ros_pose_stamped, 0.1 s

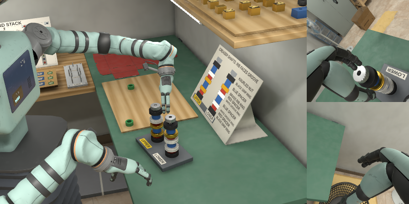R 441 -221 1057, 0 34 -94, 100 0 0, 81, tips 13 -10 103, 18 89 104, 3 90 105. L 492 241 1019, -1 0 -100, -17 98 0, 52, tips 13 -7 104, 20 -71 105, 6 -72 105. Base. Camera 643 -1045 1765, -13 86 -49, 99 12 -6
right_pose: {position: {x: 0.4408, y: -0.2205, z: 1.0567}, orientation: {x: -0.698, y: -0.694, z: -0.123, w: 0.124}}
right_gripper: {position: 0.0806}
right_thumb: {thumb_x: 0.0126, thumb_y: -0.0103, thumb_z: 0.1033}
right_index: {index_x: 0.0178, index_y: 0.0890, index_z: 0.1043}
right_middle: {middle_x: 0.0034, middle_y: 0.0896, middle_z: 0.1053}
left_pose: {position: {x: 0.4918, y: 0.2412, z: 1.0192}, orientation: {x: 0.087, y: -0.996, z: 0.000, w: 0.006}}
left_gripper: {position: 0.0518}
left_thumb: {thumb_x: 0.0127, thumb_y: -0.0072, thumb_z: 0.1045}
left_index: {index_x: 0.0198, index_y: -0.0713, index_z: 0.1053}
left_middle: {middle_x: 0.0057, middle_y: -0.0718, middle_z: 0.1049}
base: {forward: 0.0000, left: 0.0000, turn_left: 0.000}

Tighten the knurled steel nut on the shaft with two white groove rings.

right_pose: {position: {x: 0.4407, y: -0.2208, z: 1.0567}, orientation: {x: -0.698, y: -0.695, z: -0.123, w: 0.124}}
left_pose: {position: {x: 0.5085, y: 0.2153, z: 1.0130}, orientation: {x: 0.088, y: -0.996, z: 0.000, w: 0.003}}
left_gripper: {position: 0.0517}
left_thumb: {thumb_x: 0.0128, thumb_y: -0.0068, thumb_z: 0.1045}
left_index: {index_x: 0.0198, index_y: -0.0715, index_z: 0.1053}
left_middle: {middle_x: 0.0056, middle_y: -0.0720, middle_z: 0.1049}
base: {forward: 0.0001, left: 0.0000, turn_left: 0.000}
